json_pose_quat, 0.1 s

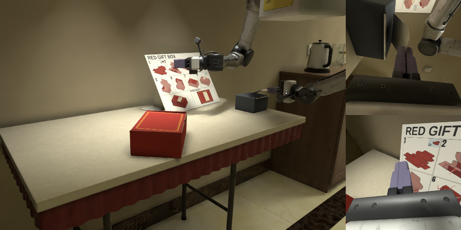R 412 -249 230, 95 -30 -5, -30 -95 -2, 0. L -24 -182 114, 55 -84 -5, 3 -5 100, 0. Base. Camera 621 1006 338, -15 -95 -27, -99 15 1
{"right": {"position": [0.412, -0.249, 0.230], "rotation": [0.098, 0.714, -0.119, 0.683], "gripper": 0.000}, "left": {"position": [-0.024, -0.182, 0.114], "rotation": [0.659, 0.696, 0.207, 0.197], "gripper": 0.000}, "base": [0.000, 0.000, 0.000]}

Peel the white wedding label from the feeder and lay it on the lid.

{"right": {"rotation": [0.097, 0.715, -0.119, 0.682]}, "left": {"position": [-0.028, -0.175, 0.133], "rotation": [0.666, 0.690, 0.206, 0.197]}}
